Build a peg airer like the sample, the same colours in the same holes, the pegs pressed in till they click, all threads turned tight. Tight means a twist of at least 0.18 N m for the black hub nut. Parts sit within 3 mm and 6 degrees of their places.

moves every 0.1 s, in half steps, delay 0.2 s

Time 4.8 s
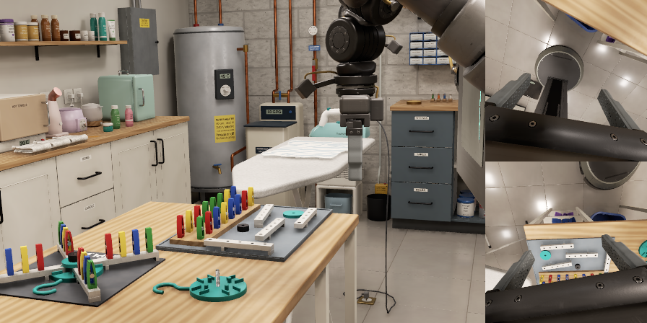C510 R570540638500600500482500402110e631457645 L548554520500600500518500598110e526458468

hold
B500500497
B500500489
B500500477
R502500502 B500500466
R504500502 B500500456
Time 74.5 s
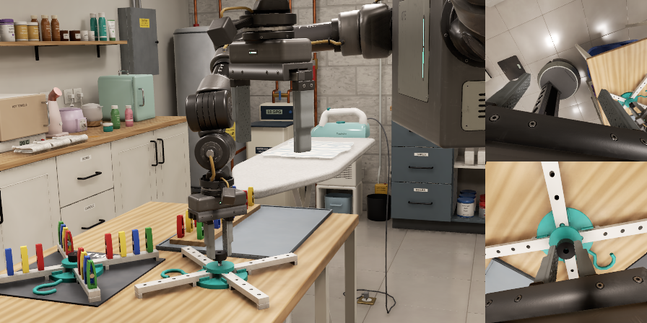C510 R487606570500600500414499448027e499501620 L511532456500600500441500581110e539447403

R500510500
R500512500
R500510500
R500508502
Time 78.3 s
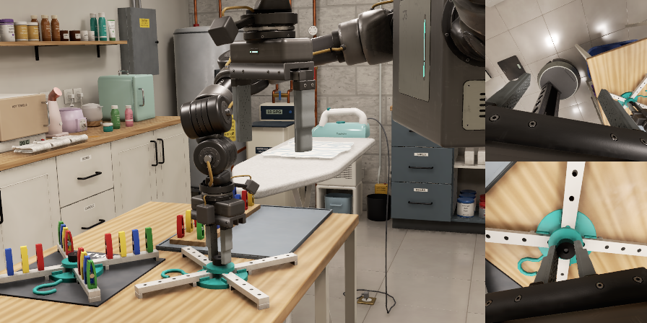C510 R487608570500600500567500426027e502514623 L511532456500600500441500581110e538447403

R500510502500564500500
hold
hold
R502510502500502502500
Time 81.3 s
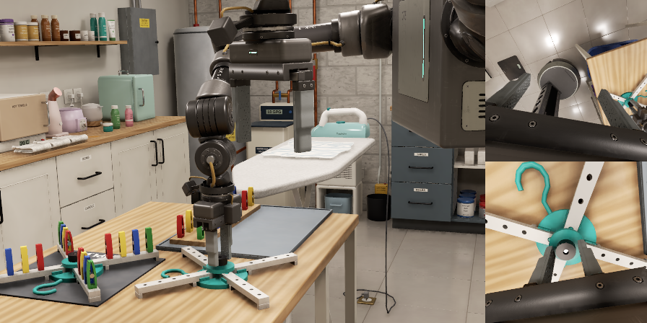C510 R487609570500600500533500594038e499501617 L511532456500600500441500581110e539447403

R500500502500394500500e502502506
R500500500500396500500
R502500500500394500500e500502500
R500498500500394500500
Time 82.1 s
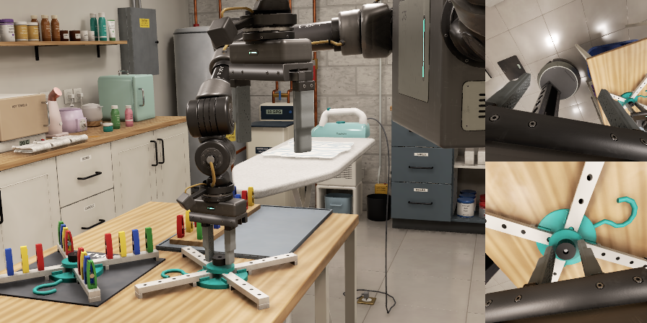C510 R488609570500600500409500542038e498500617 L511532456500600500441500581110e539447403

R502502500500394500500e502504504
R500500502500394500500e500500500
R498498500500396500500
R500500500500402500500
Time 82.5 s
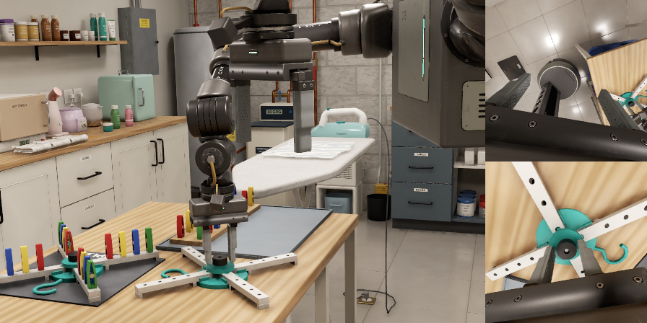C510 R487608570500600500410500456038e499500617 L511532456500600500441500581110e538447403

R500498500500436500500
hold
hold
R500500500500500500462
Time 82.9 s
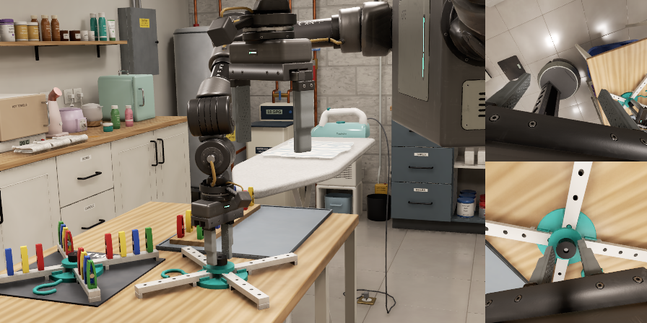C510 R487608570500600500440500420038e498498615 L511532456500600500441500581110e538447403

hold
hold
hold
hold
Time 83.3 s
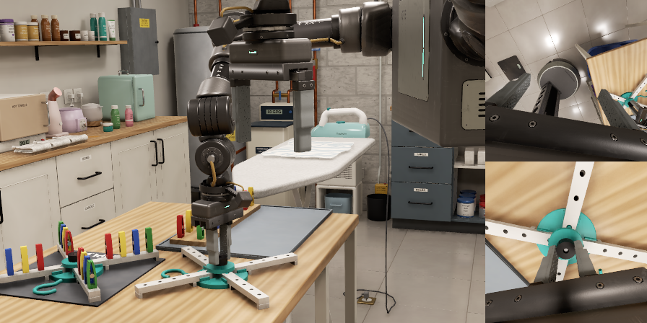C510 R487608570500600500440500420027e498498615 L511532456500600500441500581110e538447403

hold
R500506500
R500510500500508500500
R500510500500544500500
R500512500500582500500
R500512500500602500500
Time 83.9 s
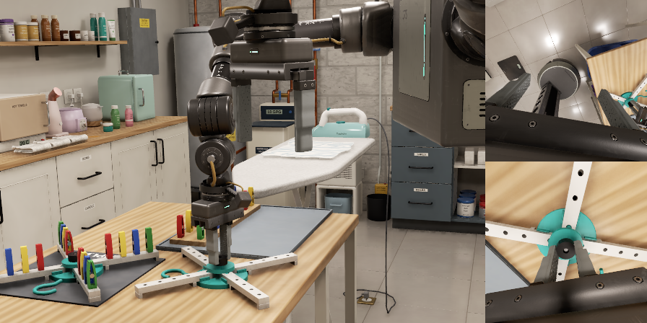C510 R487608570500600500436500423027e498498615 L511532456500600500441500581110e538447403

R500512500500608500500
R500512500500608500500
R500512500498608500500
R500512500500608500500
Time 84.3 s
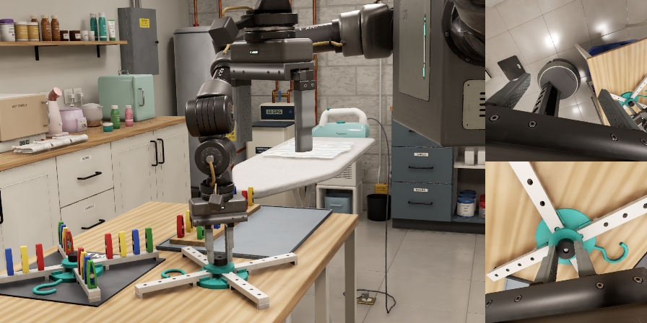C510 R488608570500600500400500495027e499504619 L511532456500600500441500581110e538447403

R500512500500606500500e505526508
R500512500500608500500
R500512500500606500500
R498512500500606500500
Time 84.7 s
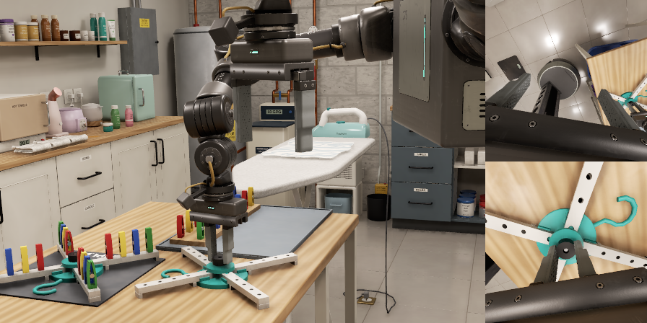C510 R488608570500600500426500567027e500509621 L511532456500600500441500581110e539447403

R498512500500606500500
R498512500500608502500
R498512502500608500500e506520504
R498512502500608500500e502504502
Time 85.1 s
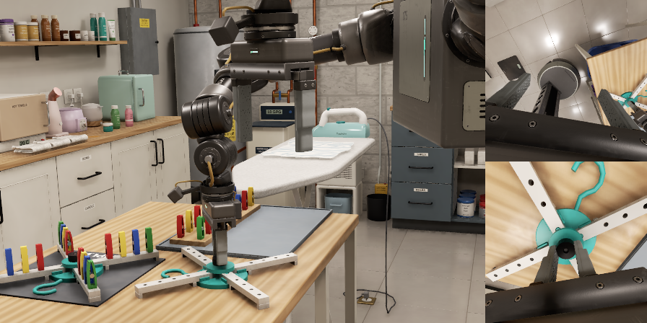C510 R488608570500600500494500600027e502514623 L511532456500600500441500581110e539447403

R498512502500606500500e502508500
R498512502500608500500e502506500
R500512502500608500500e502504502
R500512502500608500500e502508500
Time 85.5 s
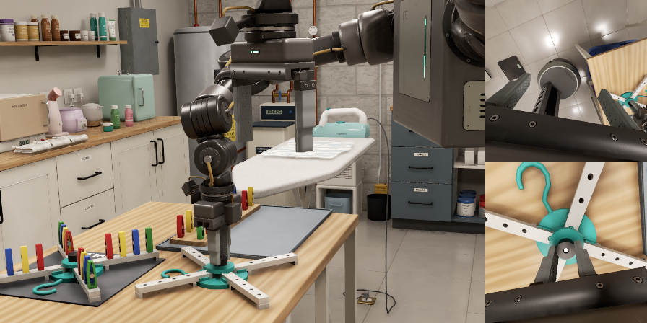C510 R488609570500600500566500575027e502515623 L511532456500600500441500581110e539447403

R500512502500606500500e500502500
R500512502500608500500e502510500
R500512502500608500500e502508500
R500512504500608500500e502508500
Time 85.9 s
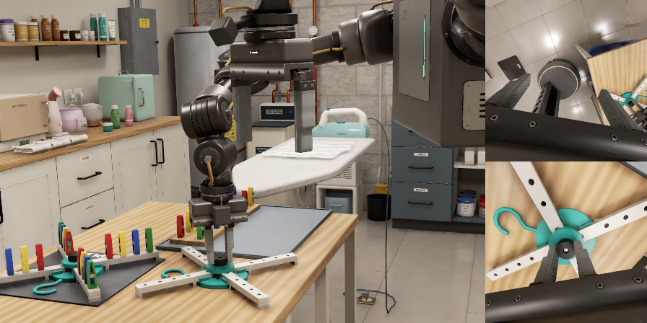C510 R487609570500600500600500507027e502514623 L511532456500600500441500581110e539447403

R500512502500606500500e504514502
R500512502500606500500e502506502
R502512502500608500500e502508500
R502512502500608500500e504516500
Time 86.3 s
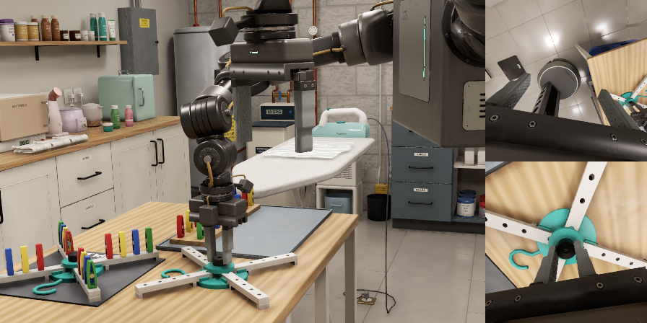C510 R487609570500600500576500435027e502515623 L511532456500600500441500581110e539447403

R502512502500598500500
R502512502500564500500
hold
R502512502500506500500
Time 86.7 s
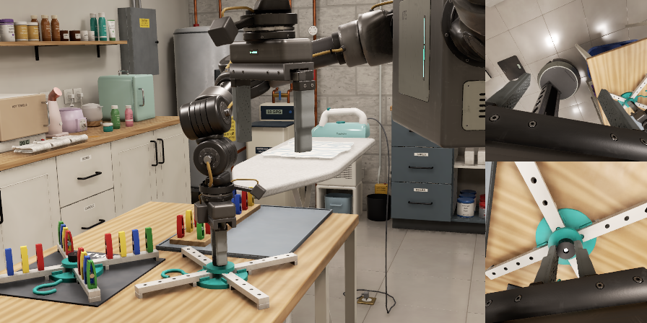C510 R487609570500600500523500403027e503516624 L511532456500600500441500581110e538447403

hold
hold
R502508502
R502506502500500500511e496492496
R502504502
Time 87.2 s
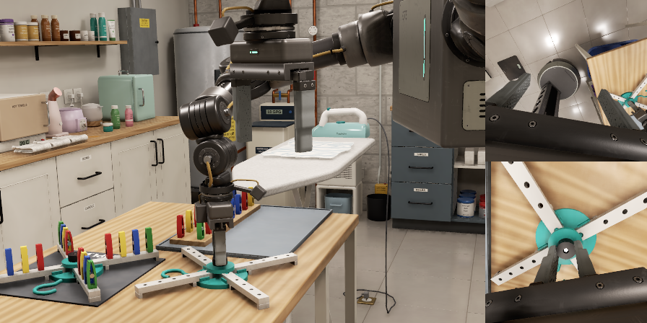C510 R487609570500600500518500402027e503517624 L511532456500600500441500581110e539447403

hold
hold
R500500500500492500500
R500500500500456500500
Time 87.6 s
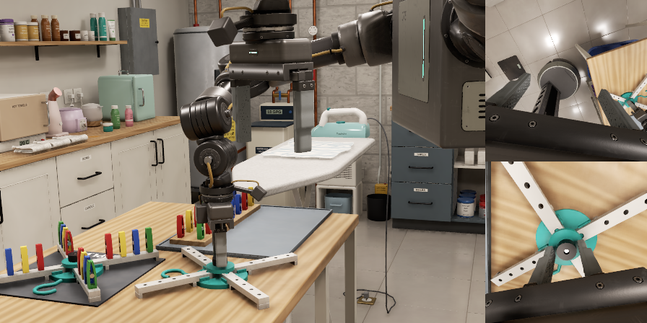C510 R487609570500600500518500402038e503516624 L511532456500600500441500581110e539447403

R500500500500418500500
R500500500500398500500e493476491
R500498500500394500500
R500498500500394500500
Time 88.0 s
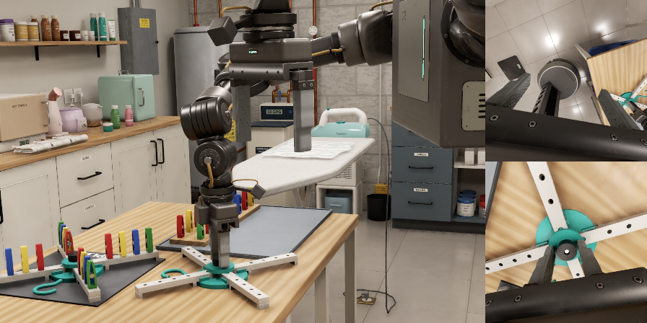C510 R488609570500600500556500417038e502513623 L511532456500600500441500581110e539447403

R500500500500394500500
R500500500500394500500e493478487
R500498500500394500500
R500498500500394502500
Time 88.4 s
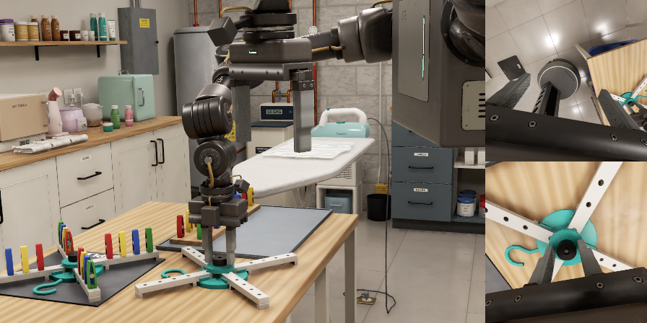C510 R487609570500600500596500471038e501510622 L511532456500600500441500581110e539447403

R500500500500392502500e493472485
R502500500500394500500
R500498500500396500500
R500500500500394500500
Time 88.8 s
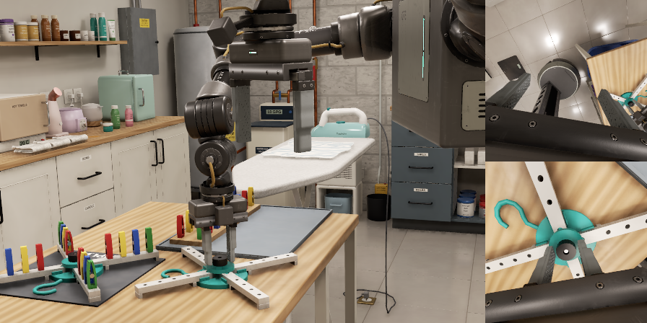C510 R487609570500600500583500556038e499503618 L511532456500600500441500581110e539447403

R500500502500392500500e498494496
R500500500500394500500
R500500500500394500500e500504500
R500498500500394500500
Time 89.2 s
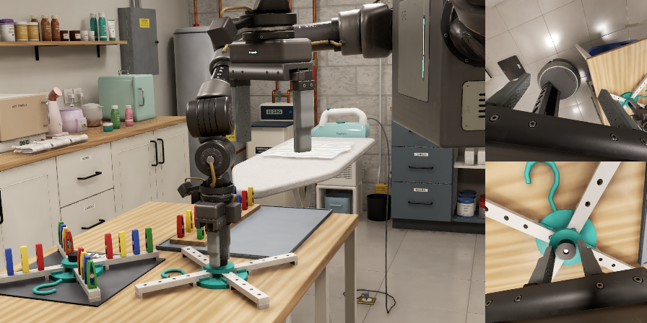C510 R488609570500600500519500598038e498501617 L511532456500600500441500581110e539448403

R500500502500396500500e500504500
R500498500500396502500
R500500500500394502500e500500500
R500500500500394500500e500502500
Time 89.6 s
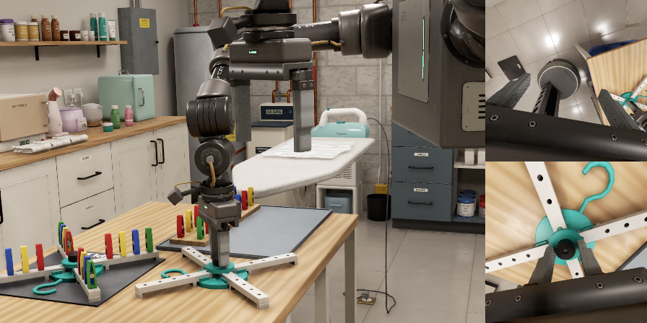C510 R487609570500600500444500583038e498500617 L511532456500600500441500581110e539447403

R500500500500394500500e500504500
R500498500500394500500e500498500
R502498500500394500500e500494500
R502500500500394500500e500502500
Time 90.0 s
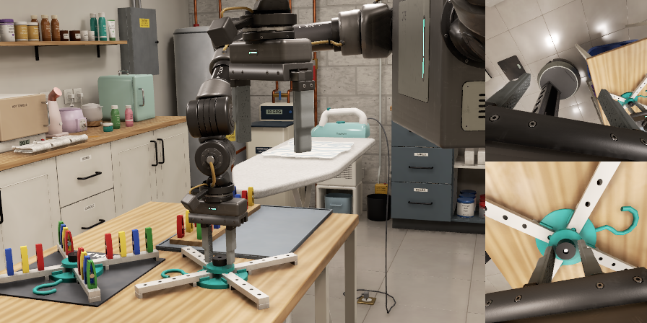C510 R487609570500600500402500519038e498500617 L511532456500600500441500581110e539447403

R500500500500394500500
R500500500500394500500
R500498500500402500500
R500500500500436500500
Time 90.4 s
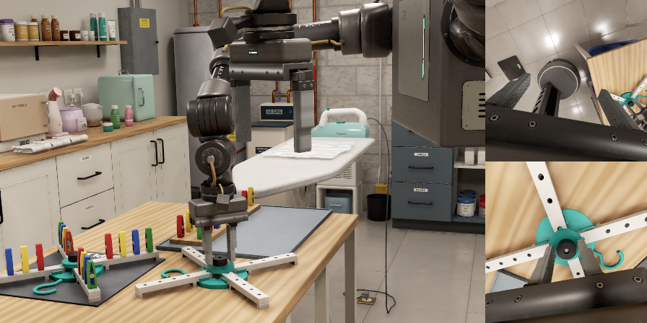C510 R487609570500600500417500445038e498499616 L511532456500600500441500581110e538447403

R500500500
hold
R500500502500500500462
hold
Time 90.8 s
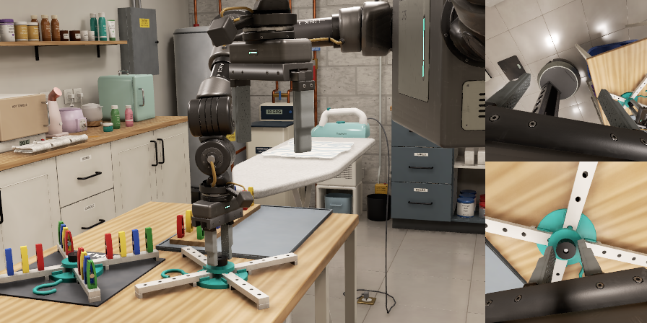C510 R487609570500600500444500417038e498497614 L511532456500600500441500581110e539447403

hold
hold
hold
hold
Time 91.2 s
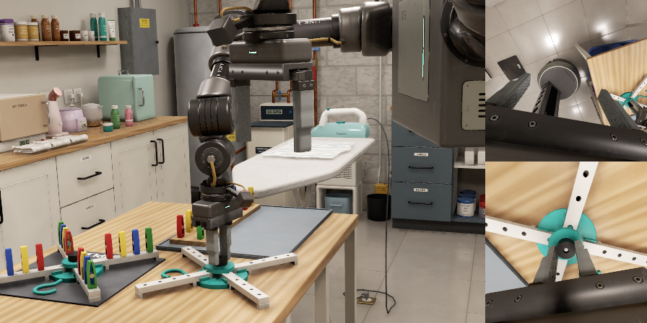C510 R487609570500600500444500417027e498497614 L511532456500600500441500581110e539447403

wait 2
R502504500
R502508500500508500500
R502510500500544500500
R500510500500584500500
R500510500500604500500
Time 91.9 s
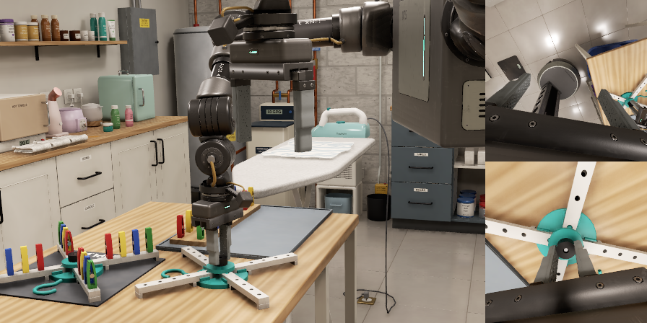C510 R487609570500600500434500425027e498498615 L511532456500600500441500581110e538447403

R500510498500608500500
R500510498500606500500
R500510500500608500500
R500510500500608500500
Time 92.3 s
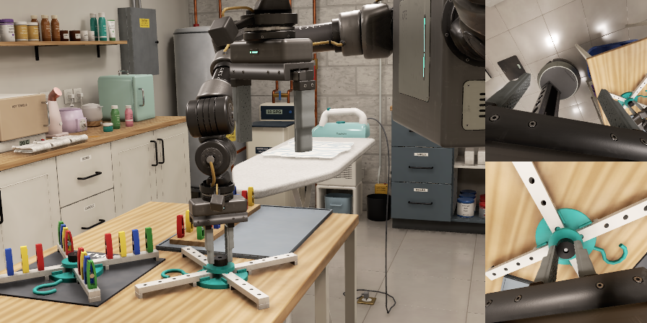C510 R487609570500600500400500492027e499503618 L511532456500600500441500581110e538447403

R500510500500608500500
R500510500500608500500e506528506
R500510500500606500500e506524506
R498510502498608500500e507526511
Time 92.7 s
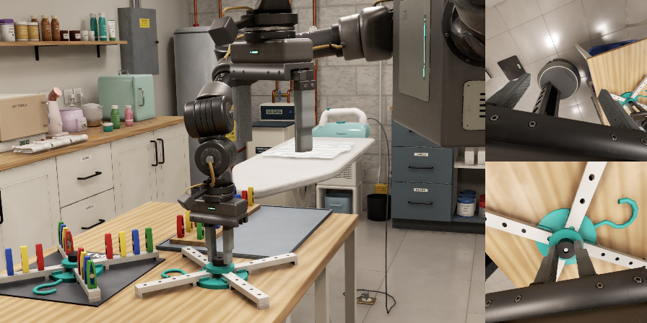C510 R488609570500600500418500557027e500508620 L511532456500600500441500581110e538447403

R498510502500608500500
R498510502500608500500
R500510502500608500500
R500510502500608500500e506522504
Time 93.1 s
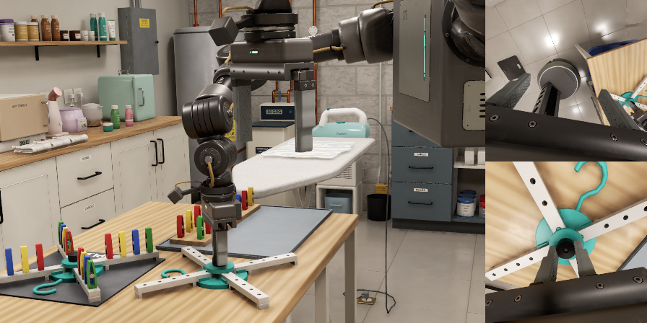C510 R488609570500600500482500598027e501512622 L511532456500600500441500581110e539447403

R500510502500608500500e502506502
R500510502500608500500e502506502
R500510504500608500500e500500500
R500510504500608500500e502504502
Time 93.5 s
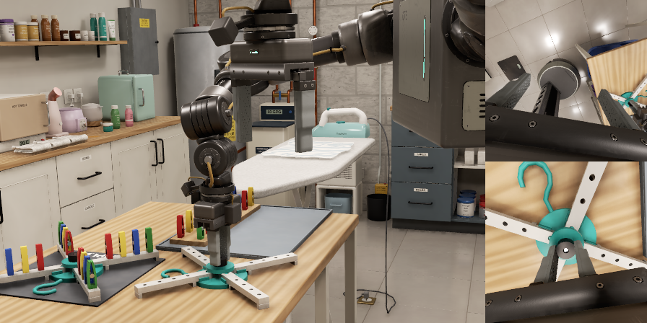C510 R488609570500600500556500583027e502515623 L511532456500600500441500581110e539447403

R500510504500608500500e504510504
R500510504500610500500e502506502
R500510504500608500500e502508502
R502510504500608500500e502502504
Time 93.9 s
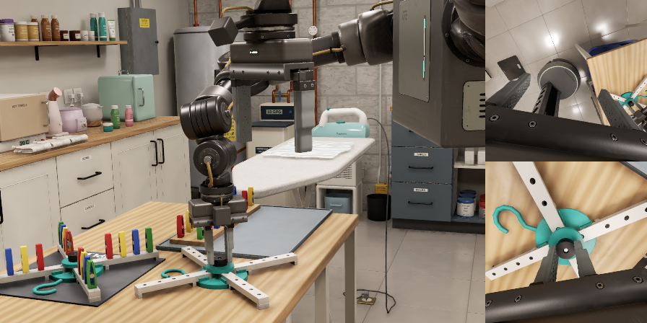C510 R487609570500600500600500508027e502515623 L511532456500600500441500581110e539447403

R502510504500608500500e502506502
R502510504500608500500e504512502
R502510504500608500500e502506502
R502510504500606500500e502506502
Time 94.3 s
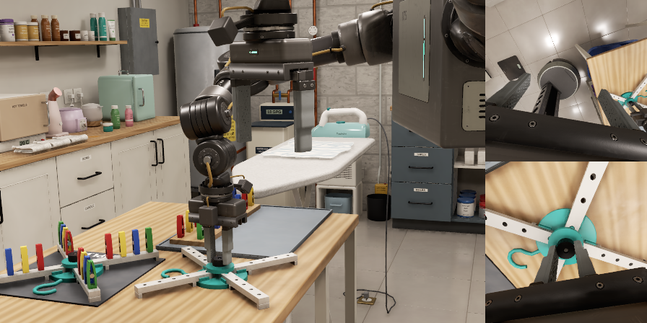C510 R487609570500600500576500435027e502515623 L511532456500600500441500581110e539447403

R502510504500602500500e506518504
R504510502500566500500e506518504
hold
R504510502
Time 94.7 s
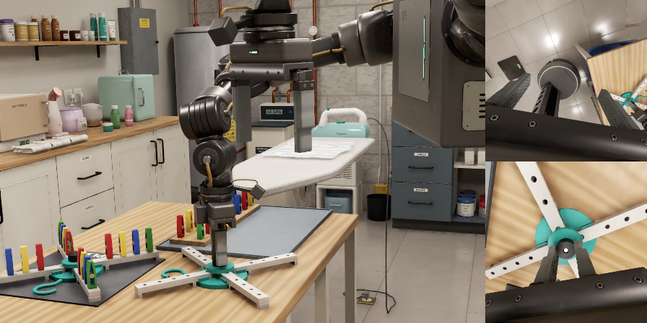C510 R487609570500600500521500402027e503516623 L511532456500600500441500581110e539447403

hold
hold
R504508502
R504506502500500500511
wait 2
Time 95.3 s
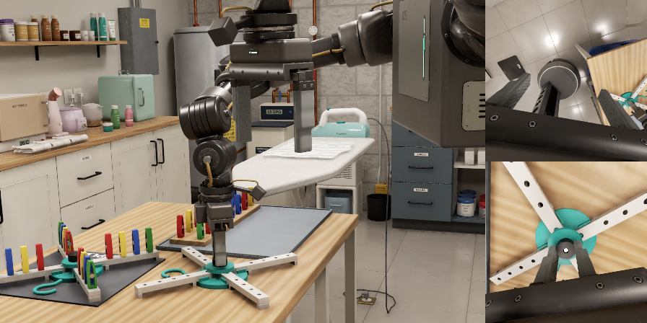C510 R487609570500600500519500402027e503516624 L511532456500600500441500581110e539447403

hold
R500498500500494500500
R500498500500458500500
R498500500500418500500
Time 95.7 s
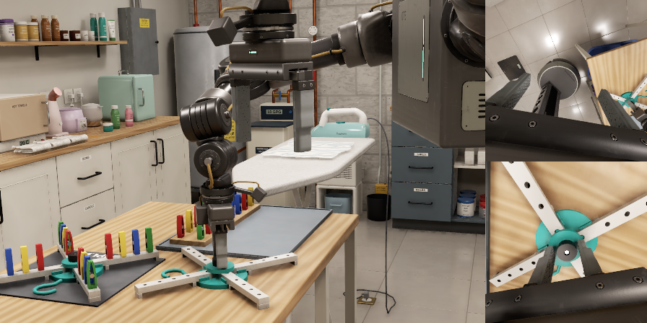C510 R488610570500600500521500402038e503517624 L511532456500600500441500581110e539447403

R500500500500398500500
R500500500500394500500e492474493
R500498500500392500500
R502498500500394500500
